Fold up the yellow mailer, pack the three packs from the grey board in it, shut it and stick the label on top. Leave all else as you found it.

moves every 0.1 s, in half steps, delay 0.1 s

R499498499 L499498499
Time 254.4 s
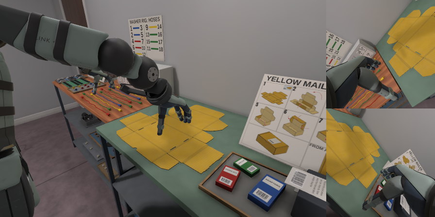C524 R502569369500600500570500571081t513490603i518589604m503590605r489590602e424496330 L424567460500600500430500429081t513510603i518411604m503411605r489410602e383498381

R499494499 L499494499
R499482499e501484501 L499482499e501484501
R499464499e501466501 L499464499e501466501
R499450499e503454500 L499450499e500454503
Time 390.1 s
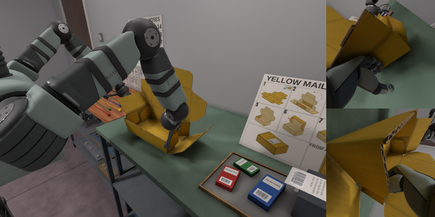C524 R510606424557569545441497581000t516543602i513550605m506538553r492536547e487509364 L457603460502600500408501539051t513492604i522425605m503432605r490428602e393502456

Rt504533474i510458469 L560506483510536518500i500498500m501493500
L550504476508526514500i499499500m501491499
Rt504539471i509462471 Li498501500m501489499
R474514508 Li496503500m501486499
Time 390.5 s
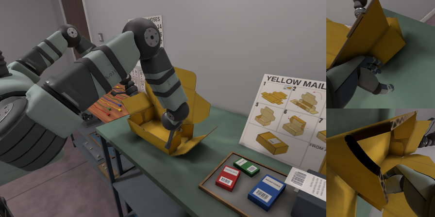C524 R511606423558569544442498581000t518535604i514544604m506538553r492536547e487509364 L464604461495600505418493556050t513492604i522423605m503437605r490428602e402506454

Li497505500m502484499
Li498505500m502483499
R474512508t500542469 L517494484m502482498
L511494490m502481498
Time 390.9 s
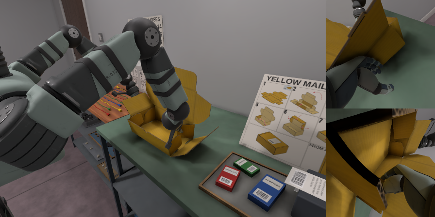C524 R511606423558569543442498581000t521534605i514542603m505538553r492536547e487508364 L464604461494600505418493557048t513492604i518427605m503436605r490428602e403506454

L507494497m501479498
L499494506m501479498
L493494515
L488494523
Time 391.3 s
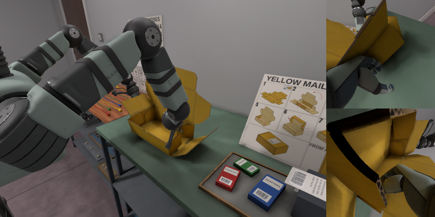C524 R511606423557569543441498581000t521535604i514542603m505538553r492536547e487508364 L463605462493600506419491558052t513492604i518429605m505427605r490428602e403506454

L482494529m499491498
L476496535m499495499
R489512503 L474496538m498500500
Rt500538472i509464470 L471496541m498503500
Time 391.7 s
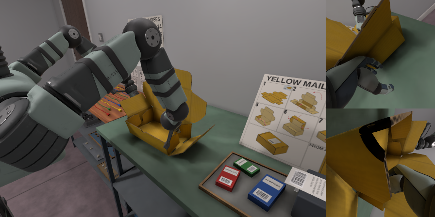C524 R509606424556570544440497580000t521537603i514544604m505538553r492536547e486509365 L460604468492600506420490559057t513492604i518429605m505417604r490428602e400507456

R495510501 L467496543m499506501
R496510502 L463494545m499508501
R496512502 L460496550m500508501
L457496556m500506501
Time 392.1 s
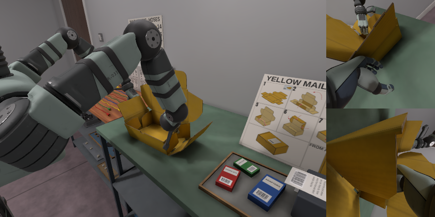C524 R508607424556570545440497580000t520537603i514544604m505538553r492536547e487509365 L453603477492599506420490559054t513492604i518429605m503422604r490428602e396508458

R498514503 L453494558m501504500
L451492561
R497516501 L452494560m500501500
L469498540
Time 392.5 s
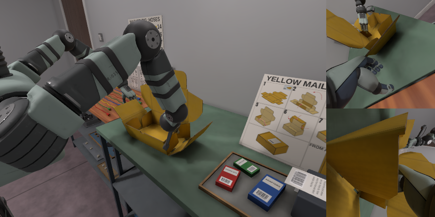C524 R508607424556570545440497580000t520537603i514544604m505538553r492536547e487510365 L442602491492599506420490559051t513492604i518429605m504428605r490428602e388511463

hold
hold
hold
hold
